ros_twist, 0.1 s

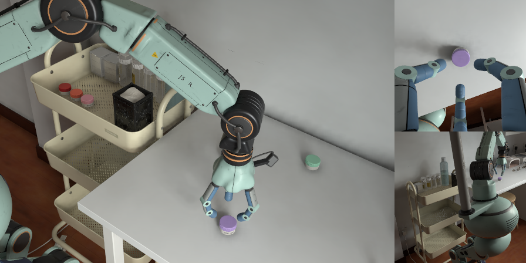R 212 -571 72, 0 1 -100, -91 -42 0, 52, tips 0 -34 146, 29 17 146, -29 17 146. Base. Camera -433 -831 821, 69 37 -62, 52 -85 6

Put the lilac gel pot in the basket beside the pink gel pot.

twist: {linear: {x: 0.002, y: -0.004, z: -0.020}, angular: {x: 0.00, y: 0.00, z: 0.00}}
gripper: {position: 0.052}
thumb: {thumb_x: 0.000, thumb_y: 0.000, thumb_z: 0.000}
index: {index_x: 0.000, index_y: 0.000, index_z: 0.000}
middle: {middle_x: 0.000, middle_y: 0.000, middle_z: 0.000}
cmd_vel: {linear: {x: 0.000, y: 0.000}, angular: {z: 0.00}}
